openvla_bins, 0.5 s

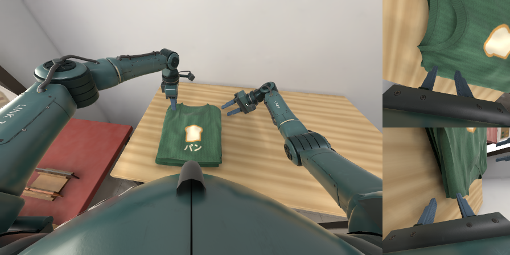R 191 -92 688, -73 33 60, -66 -57 -50, 48. L -82 -113 624, 0 64 77, 1 76 -64, 41. Base. Head 0 50. Camera 523, 0 -64 -77

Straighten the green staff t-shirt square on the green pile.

125 128 132 130 124 132 111 128 128 128 128 128 128 95 128 128 128 128 128
